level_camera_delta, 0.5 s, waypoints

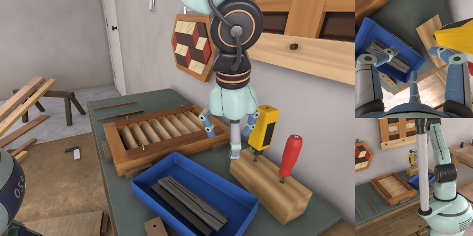R 121 259 383, 14 97 18, 83 -1 -56, 74, tips 0 -46 146, 39 22 147, -39 22 146. Base. Camera 1207, 0 47 88, 100 0 0

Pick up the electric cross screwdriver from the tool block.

R545418518479500516502t500499500i501501500m499501500
